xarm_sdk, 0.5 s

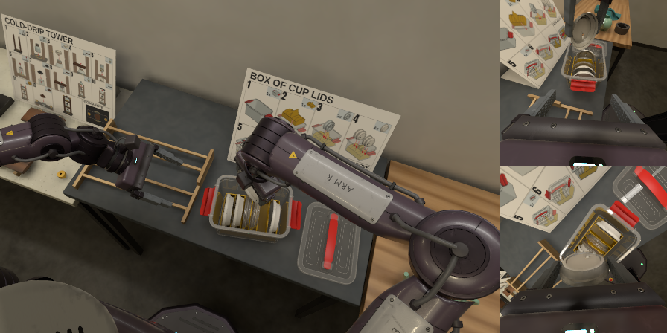R 490 -31 214, 13 13 -98, -55 -81 -18, 90. L 430 154 186, 20 -76 -62, -97 -25 0, 105. Base. Camera 150 -119 944, 46 13 -88, 37 -93 6
right.set_servo_cartesian([489.6, -31.4, 213.7, -169.4, -1.8, -34.5])
right.set_gripper_position(696)
left.set_servo_cartesian([430.0, 154.0, 185.8, -179.8, -52.0, -75.7])
left.set_gripper_position(812)
base.move(0.0, 0.0, 0.0)

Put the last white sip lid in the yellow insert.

right.set_servo_cartesian([488.0, -72.4, 201.6, -179.8, -9.7, -74.5])
right.set_gripper_position(673)
left.set_servo_cartesian([430.1, 153.6, 186.2, -179.9, -52.0, -75.6])
base.move(0.0, -0.1, 0.0)
